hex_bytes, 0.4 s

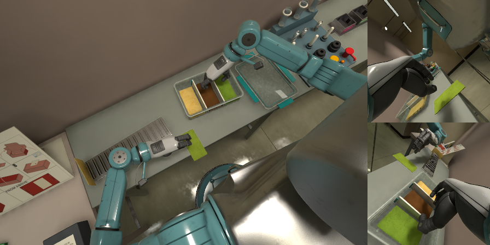R 83 709 403, 0 100 1, -91 1 -41, 36, tips 16 12 111, 15 82 113, 6 44 74. L -31 712 168, 58 77 27, -72 64 -27, 14, tips 15 -32 124, 21 -61 126, 4 -61 126. Base. Camera 786, -5 94 33, 100 5 0

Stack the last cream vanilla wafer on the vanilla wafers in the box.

AAABC980C7FF8187A2A0280080080080080080080080080076BA8B4B863B7CC75FD9F800800800800800800800800800800800800
